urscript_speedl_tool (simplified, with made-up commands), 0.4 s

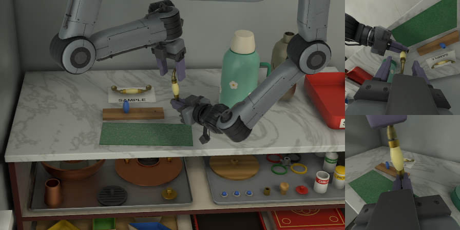R 45 934 1599, -57 22 79, 77 -20 61, 7. L 27 816 1580, 17 98 11, -79 7 61, 58. Base. Camera 1043, 2 52 85, 100 -3 0

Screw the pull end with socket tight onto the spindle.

right: speedl(in_tool([0.000, 0.000, 0.000, 0.00, 0.00, 0.00]), a=5)
right: rq_move(255)
left: speedl(in_tool([-0.003, 0.001, 0.001, 0.00, 0.00, 0.00]), a=5)
left: rq_move(134)
set_base([0.000, 0.000, 0.000])
